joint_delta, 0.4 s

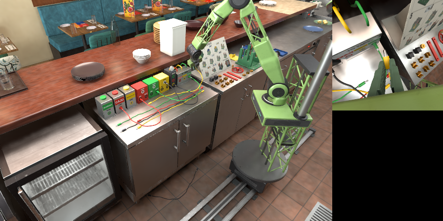R joints 14 29 123 -52 41 88, 647 -276 1028, -12 -50 -86, -83 -43 36, 12. Torso joints 656. Base. Camera 756 1445 1913, 7 -79 -61, -100 -8 -1

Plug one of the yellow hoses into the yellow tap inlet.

R478582518309445586489 B500500500
